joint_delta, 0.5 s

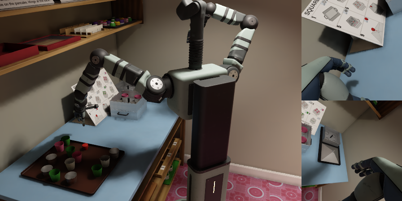R joints 170 39 64 107 83 -32 -27, 401 -202 518, -1 0 -100, 100 0 -1, 81, tips 13 -10 103, 18 89 104, 3 90 105, -11 90 102. L joints 133 39 -36 97 -29 4 -38, 452 517 117, 1 1 -100, -99 -11 -1, 58, tips 12 -4 105, 20 -74 106, 5 -75 105, -9 -34 55. Torso joints 776. Base. Camera -957 675 863, 84 -36 -42, -41 -91 -3

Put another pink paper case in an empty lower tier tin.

L464661444290421372475501t500500500i500501500m500500500r500500500 B500500500
